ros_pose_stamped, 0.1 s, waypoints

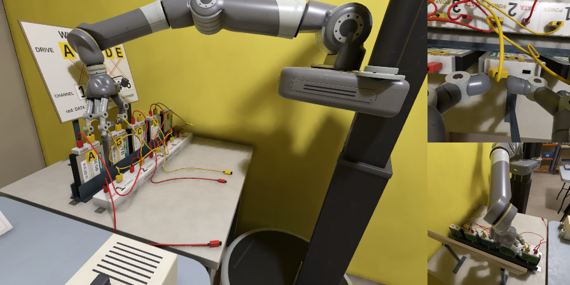R 653 362 188, -21 -12 -97, -36 93 -4, 16, tips 0 -22 159, 30 95 176, 0 17 160, -30 95 176. Base. Camera -54 755 454, 52 -76 -39, -80 -59 8
pose: {position: {x: 0.6526, y: 0.3625, z: 0.1879}, orientation: {x: 0.177, y: -0.977, z: 0.041, w: 0.114}}
gripper: {position: 0.0156}
thumb: {thumb_x: 0.0000, thumb_y: -0.0215, thumb_z: 0.1590}
index: {index_x: 0.0303, index_y: 0.0947, index_z: 0.1762}
middle: {middle_x: 0.0000, middle_y: 0.0174, middle_z: 0.1603}
ring: {ring_x: -0.0303, ring_y: 0.0948, ring_z: 0.1763}
base: {forward: 0.0000, left: 0.0000, turn_left: 0.000}

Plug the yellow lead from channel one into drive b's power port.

pose: {position: {x: 0.6510, y: 0.3653, z: 0.1847}, orientation: {x: 0.177, y: -0.976, z: 0.039, w: 0.117}}
gripper: {position: 0.0011}
thumb: {thumb_x: 0.0000, thumb_y: -0.0010, thumb_z: 0.1461}
index: {index_x: 0.0303, index_y: 0.0956, index_z: 0.1762}
middle: {middle_x: 0.0000, middle_y: -0.0126, middle_z: 0.1407}
ring: {ring_x: -0.0303, ring_y: 0.0948, ring_z: 0.1764}
base: {forward: 0.0000, left: 0.0000, turn_left: 0.001}
